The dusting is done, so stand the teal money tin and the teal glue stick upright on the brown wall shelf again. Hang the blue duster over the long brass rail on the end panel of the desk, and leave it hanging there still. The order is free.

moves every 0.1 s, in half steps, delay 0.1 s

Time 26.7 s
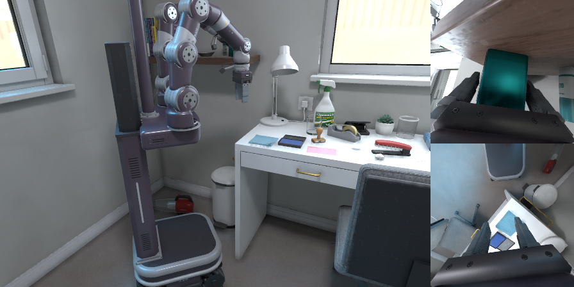C522 R529570555501600501461499592040e482476516 L534517669573558536456500590094e444473599

R550552506504462493500 L479480488
R550556506504460493500 L457462478
R553560505505460491500 L438446471500496500500
R554566503504460493500 L425432466500490500500
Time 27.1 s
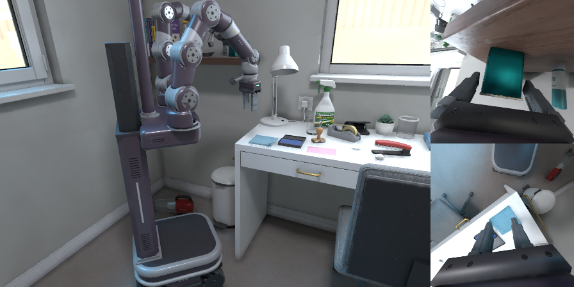C522 R540582557504600505438498578039e491480521 L528512666574557536456500590094e440473595

R556572502503460495500 L418428466500482500500
R560580500503462495500 L423430474500474500500
R561586498500466496500 L432438482500470500500
R557588493497472498500 L451454488499474502500
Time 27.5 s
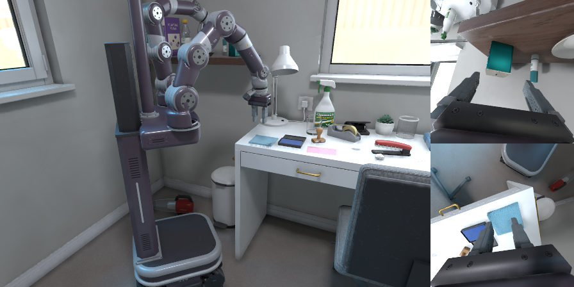C522 R552598557504600509419499558039e505489527 L512498660568557546443501582094e430474582

R547582490495480501500 L469472494499482502500
R533560491495488501500 L485486498
R518536492496496500500 L494494499
R507516495
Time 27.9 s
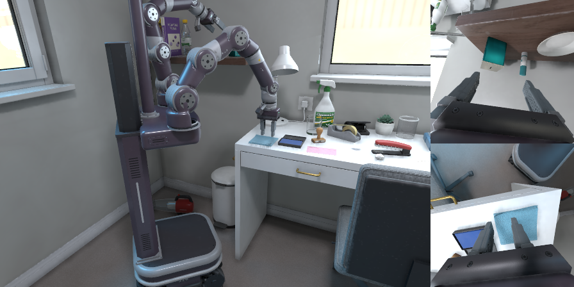C522 R560613556502600505412499547039e518502531 L507493659562557553435500576094e425475578

hold
hold
hold
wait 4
R502506501
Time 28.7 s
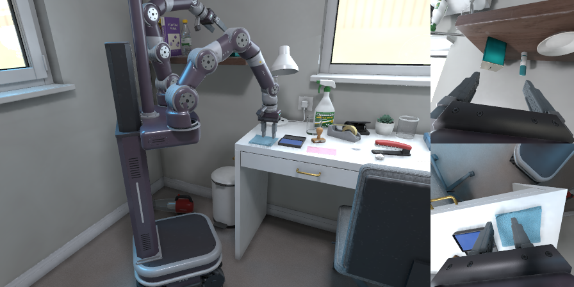C522 R561614555502600505412500547039e520503531 L507493659562557553435500576094e425475578

R505518503500498500500
R507530504
R507536504
R503532502
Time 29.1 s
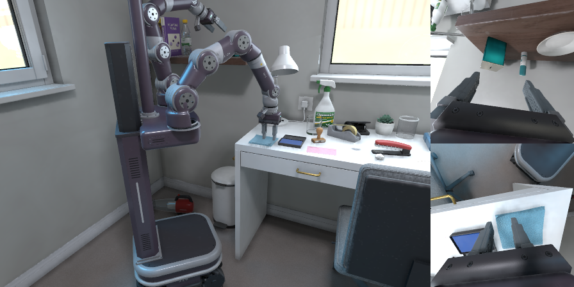C522 R562618556502600504412500547039e522506533 L507493659562557553435500576094e425475578

R502524501
R498512499 L497498498
hold
hold
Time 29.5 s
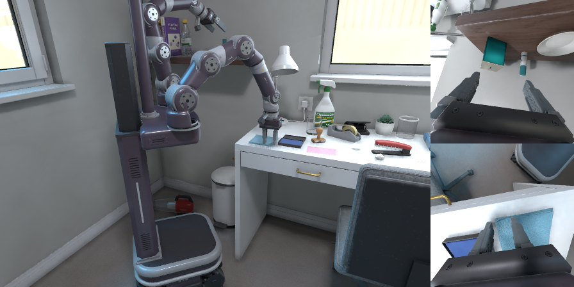C522 R563624557502600504412500547039e524510534 L507493659562557553435500576094e425475578

hold
R498498499500500500461
hold
hold
hold
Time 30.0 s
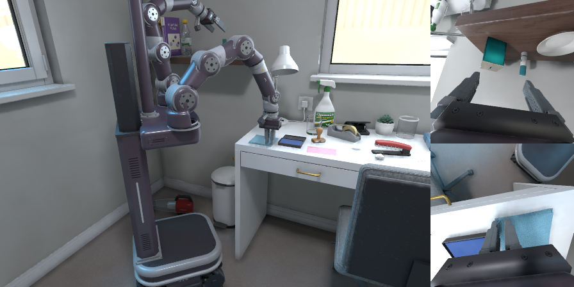C522 R563623557502600504412500547003e524510534 L507493659562557553435500576094e425475578

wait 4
R500488500501500498500
R500472504501500494500
R499446509503500490500
R496424514505498487500
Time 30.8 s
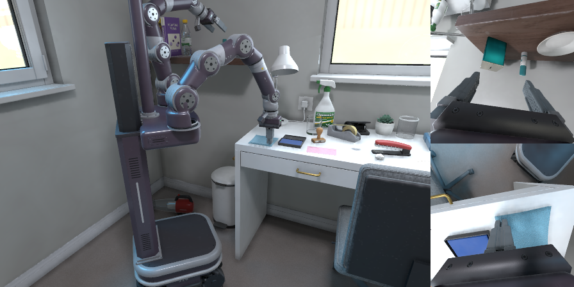C522 R563621557504600505412501547002e523508533 L507493659562557553435500576094e425475578

R490408525506498482500
R484404539505500480500
R478410554505500480500
R470424568505498480500
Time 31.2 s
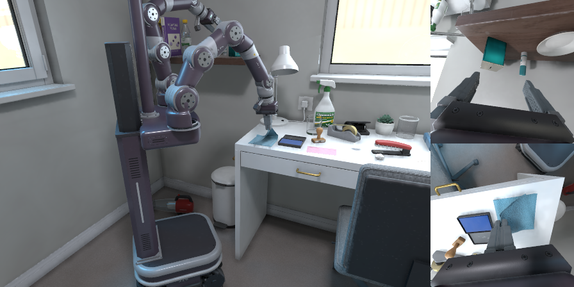C522 R561603562517598509412511546002e511496532 L507493659562557553435500576094e425475578

R464442579502498480500
R459456587502498480500
R454468591501498482500
R453474593501496482500
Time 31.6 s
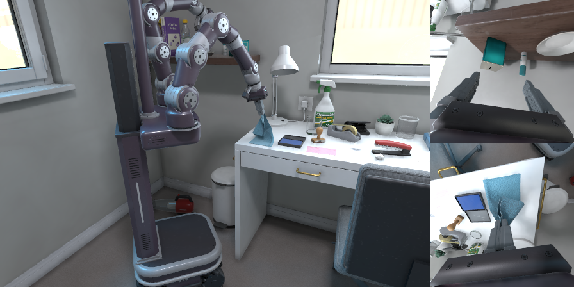C522 R554590578531595510414523546002e499490535 L507493659562557553435500576094e425475578

R452478592500496484500
R452478592502498485500
R456478585502498485500
R462482575501498487500
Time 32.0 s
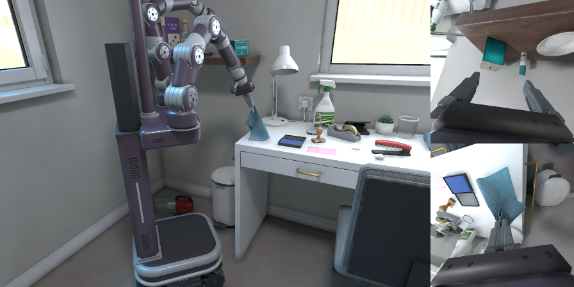C522 R544585598542590511417533544002e491491544 L507493659562557553435500576094e425475578

R474486554502498489500
R484492532
R492494514502500497500
hold
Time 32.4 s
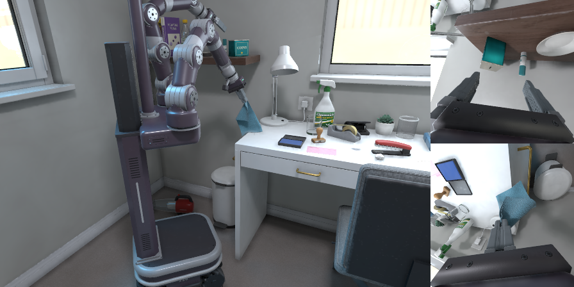C522 R538583610548587512419539543002e487494550 L507493659562557553435500576094e425475578

hold
hold
hold
hold
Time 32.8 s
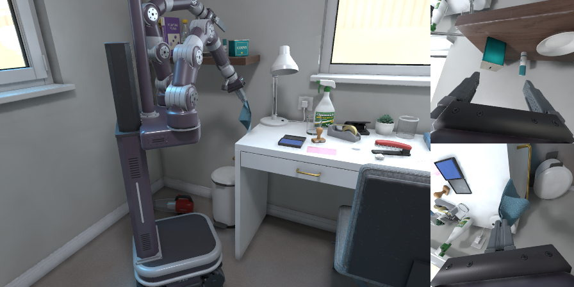C522 R538582611549586512419540544002e486494550 L507493659562557553435500576094e425475578

R500500496
hold
hold
hold
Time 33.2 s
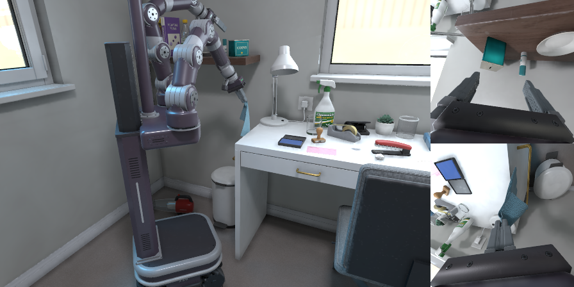C522 R538583611549586512419540544002e486494550 L507493659562557553435500576094e425475578

hold
hold
hold
hold
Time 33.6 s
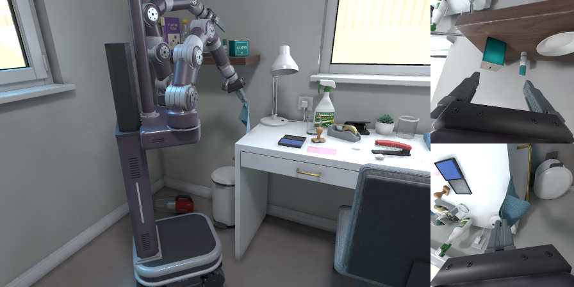C522 R538583611549586512419540544002e486494550 L507493659562557553435500576094e425475578

hold
hold
hold
hold
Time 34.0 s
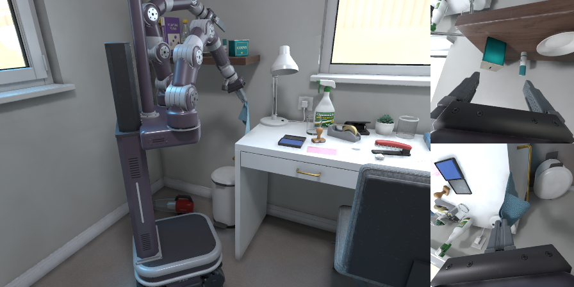C522 R538583611549586512419540544002e486494550 L507493659562557553435500576094e425475578

hold
hold
hold
hold
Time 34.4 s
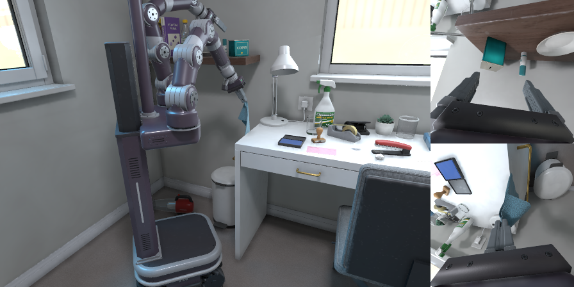C522 R538583611549586512419540544002e486494550 L507493659562557553435500576094e425475578

hold
hold
hold
hold
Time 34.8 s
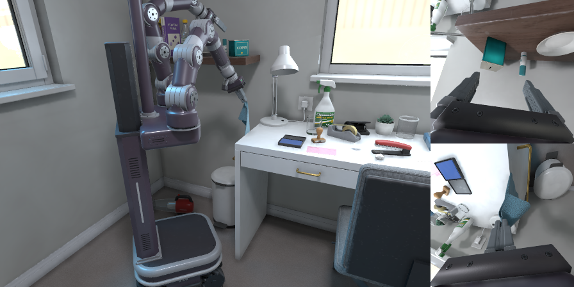C522 R538583611549586512419540544002e486494550 L507493659562557553435500576094e425475578

hold
hold
hold
hold
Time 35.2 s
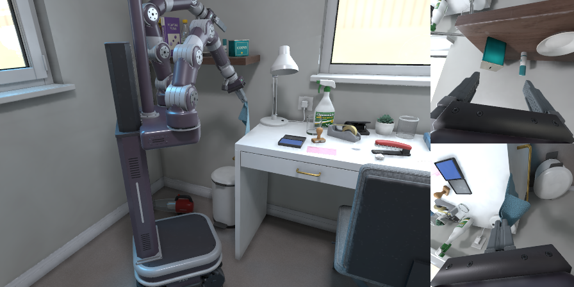C522 R538583611549586512419540544002e486494550 L507493659562557553435500576094e425475578

hold
R502510501498500499500
R504524505495500497500
R508546509492502493500
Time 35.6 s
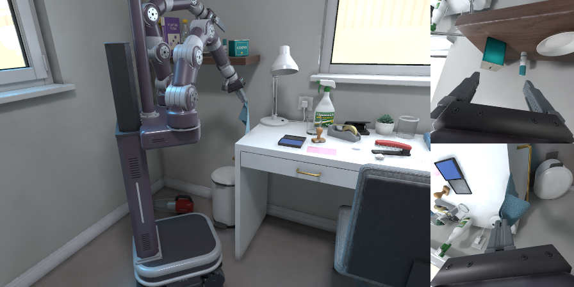C522 R538583611549586512419540543002e487495551 L507493659562557553435500576094e425475578

R510562515489502491500e510544550 Le500502500
R511572518487504490500
R512576519487504490500
R512574519490504490500
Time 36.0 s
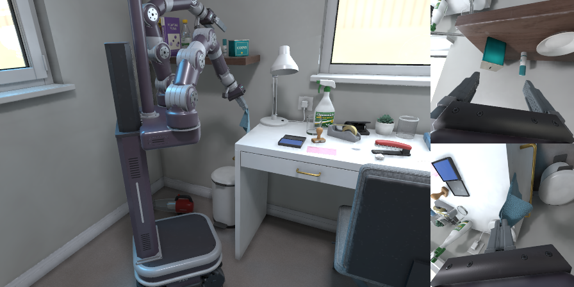C522 R540596614553585503422547542002e489504560 L507493659562557553435500576094e425476578

R512574516490502490500
R508574514490502490500
R506572513489504491500
R501570510489504491500
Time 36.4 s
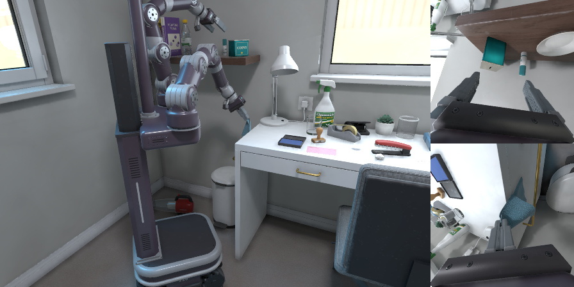C522 R542612618559581495427556539002e490520570 L507493659562557553435500576094e425476578

R495568509491502492500
R482564511496502495500
R469558517499502502500
R451546525502502508500
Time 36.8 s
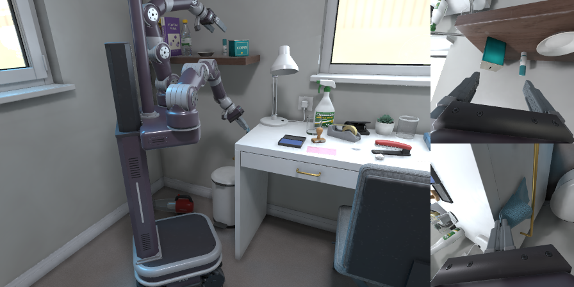C522 R541626620562577488431562537002e489536577 L507493659562557553435500576094e425476578

R437536533506500513500
R428534537511500518500
R429540535512500523500
R434552534513500526500
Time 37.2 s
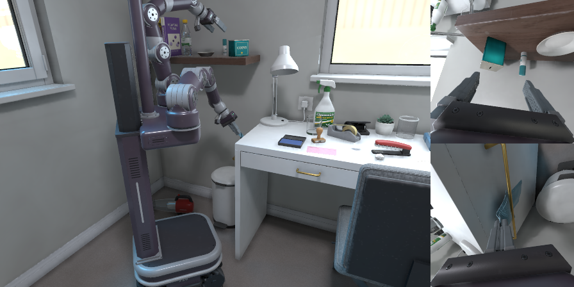C522 R529635626556583490426555540002e484544580 L507493659562557553435500576094e425476578

R443564532515500527500
R458574522516498528500
R474580513516498528500
R492580502516500528500
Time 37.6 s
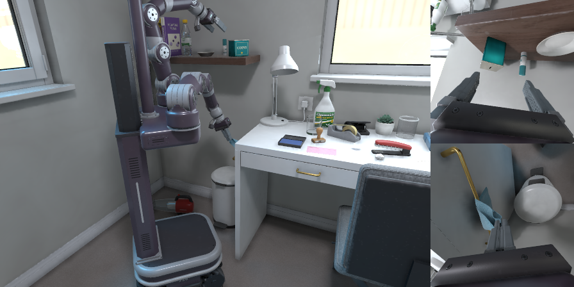C522 R517649633540592498418537544002e483552581 L507493659562557553435500576094e425476578

R505576496515500527500
R517570491514500524500
R520564489511500520500
R519550490510500515500
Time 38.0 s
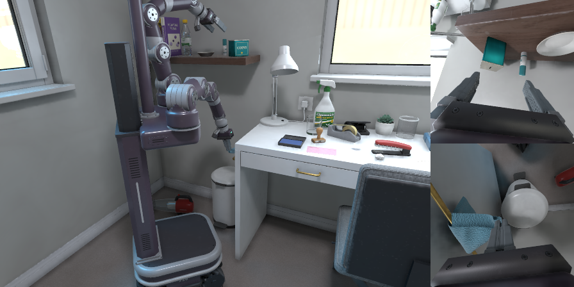C522 R517665633522597506413517546002e489563579 L507493659562557553435500576094e425476578

R514532492508500509500
R507514495504500505500
hold
hold
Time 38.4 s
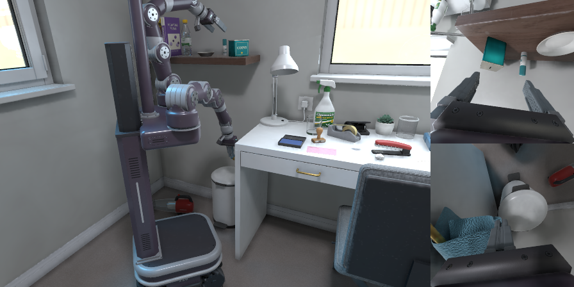C522 R520673631514598511412508547002e494569576 L507493659562557553435500576094e425476578

hold
hold
hold
hold
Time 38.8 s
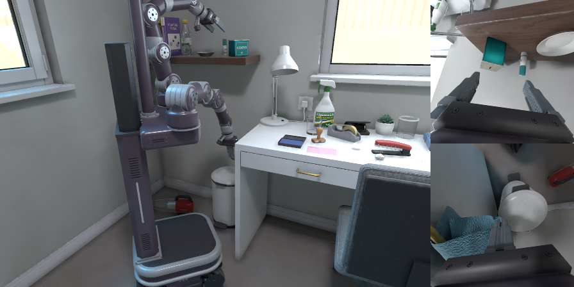C522 R520673631514598511412508547002e494569576 L507493659562557553435500576094e425476578

hold
hold
hold
hold
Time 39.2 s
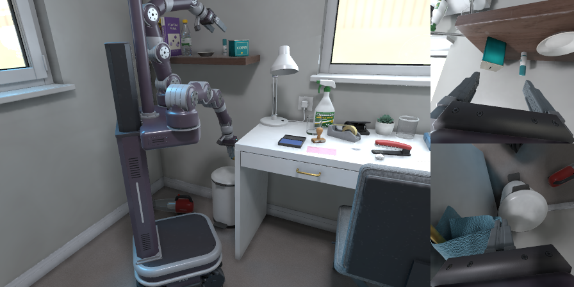C522 R520673631514598511412508547002e494569576 L507493659562557553435500576094e425476578

hold
hold
hold
hold
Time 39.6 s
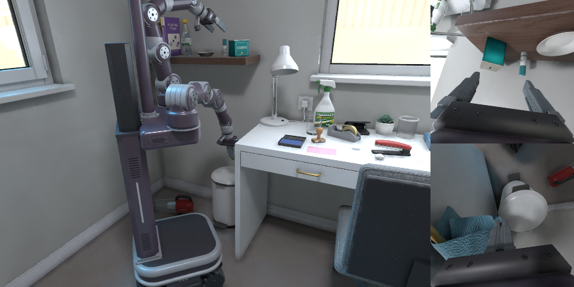C522 R520673631514598511412508547002e494569576 L507493659562557553435500576094e425476578

hold
hold
R498498499500500500540
hold
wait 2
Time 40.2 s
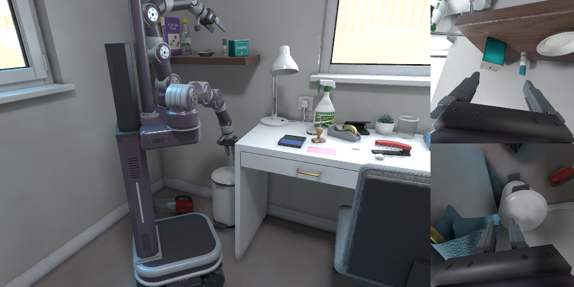C522 R520673631514598511412508547042e494569576 L507493659562557553435500576094e425476578

hold
hold
hold
R491494504
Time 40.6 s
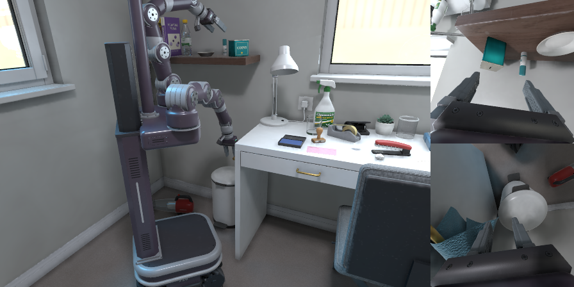C522 R520673631514598511412508547042e494569576 L507493659562557553435500576094e425476578

R479486509
R461472515
R446456517
R439434509
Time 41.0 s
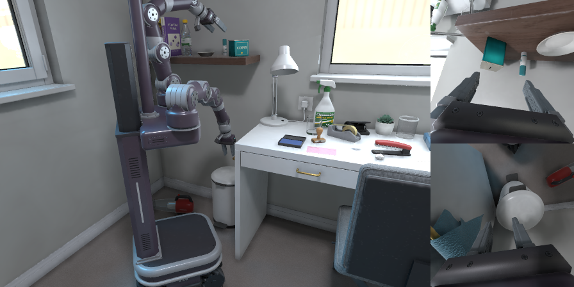C522 R515670633514598511412508547042e491567578 L507493659562557553435500576094e425476578

R438418495
R442412488
R447416483499500502500
R462436485
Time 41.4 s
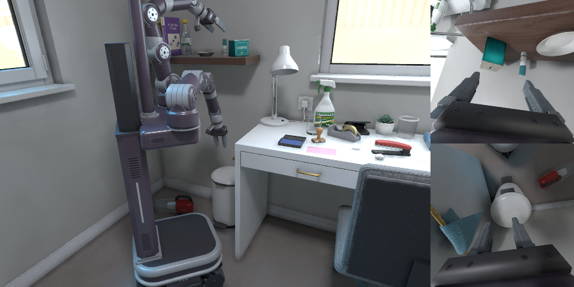C522 R503655634515598512412508547042e484548580 L507493659562557553435500576094e425476578

R476458489
R490480494
hold
hold
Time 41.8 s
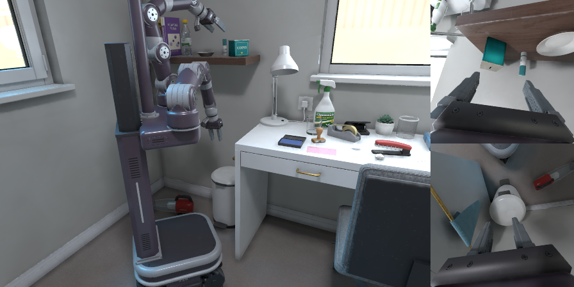C522 R498645632514598511412507547042e481537579 L507493659562557553435500576094e425476578

R499498497
hold
hold
hold
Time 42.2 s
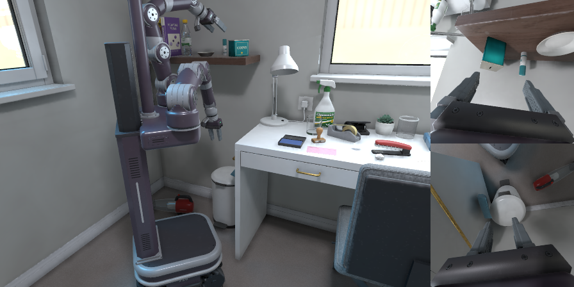C522 R497645632514598511412507547042e481537579 L507493659562557553435500576094e425476578

hold
hold
hold
hold
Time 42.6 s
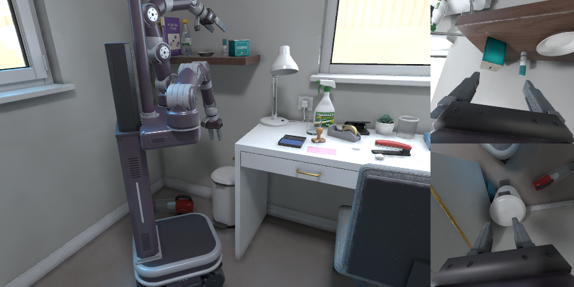C522 R497645632514598511412507547042e481537579 L507493659562557553435500576094e425476578

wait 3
R502498489 L489506498499496502500
R506496478499500497500 L475518499495492504500
R512494459494500494500 L452536500491486508500
R518492441491500492500 L431554504486478513500
R523490421490502490500 L416568505482474515500
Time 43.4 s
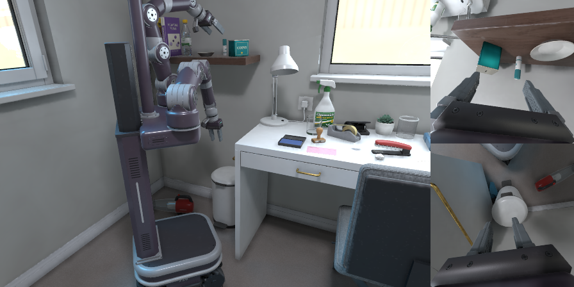C522 R499645628516598510412510547042e481535578 L502497659558561554431501573094e424476576

R528488412488502489500 L409576505479472516500
R526488415490500490500 L409580505477472517500
R521490427489500491500 L409584505476472518500
R516492449492502493500 L411586506473474519500
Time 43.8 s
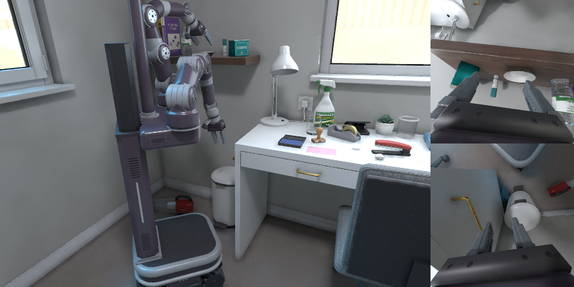C522 R504643611523597503413519546042e483527573 L484512661541574554419503558094e426477570

R509494468496502495500 L412588505473476519500
R505498484 L415590504472478516500
R501500494498500499500 L417590503472478516500
R501498498 L425584503473480515500
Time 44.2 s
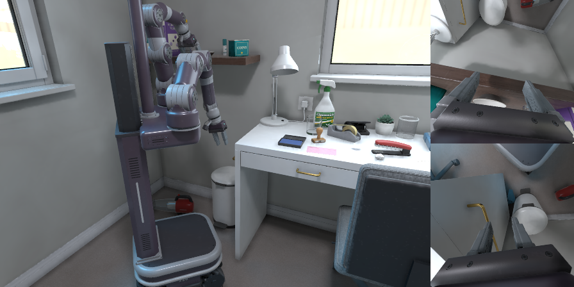C522 R506642603526596499414524546042e483525571 L466531662523587544410502543094e432476571

L435576502476482514500
L452554500482488511500
L469534498489492507500
L485516498
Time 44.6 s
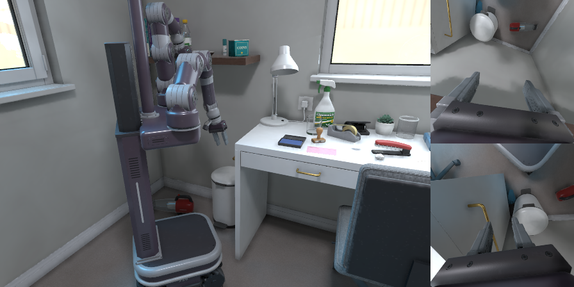C522 R506642603526596499414524546042e483525571 L453546663511595530405501532094e437474579

hold
L499498497499500502500
hold
hold
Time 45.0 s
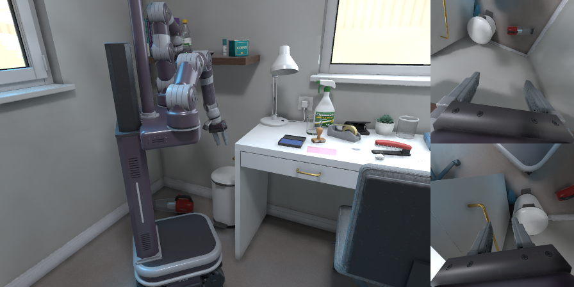C522 R506642603526596499414524546042e483525571 L451548663509596528405500531094e438474580

hold
R499502497 L499502497
R499508497e501508505 L499508497e501508503
R501516498e501514505 L501514498e501516503
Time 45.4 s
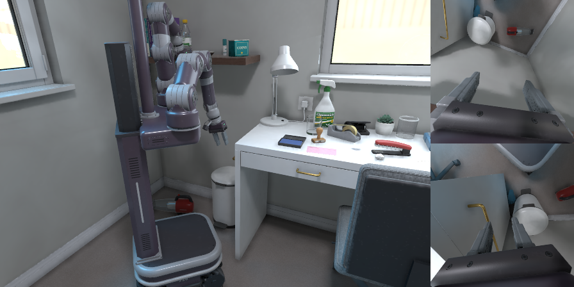C522 R506642603526596499414524546042e483525571 L451549663509596528405500531094e438474581

R500522500e501524503 L501520498e500526500
R500528500e500530500 L501526498e500530500
R499534497e500536500 L499534497e500536500
R499540497e499542502 L499540497e501538503
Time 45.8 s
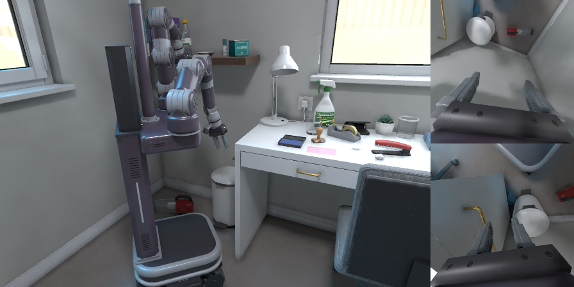C522 R506648603526596499414524546042e483530572 L451554663509596528405500531094e438479581

R501546498e501546503 L499546497e501538503
R501546498e501548503 L501546498e500538504
R499542497e499542502 L501540498e501540503
R498538499e499540502 L499538497e502540501
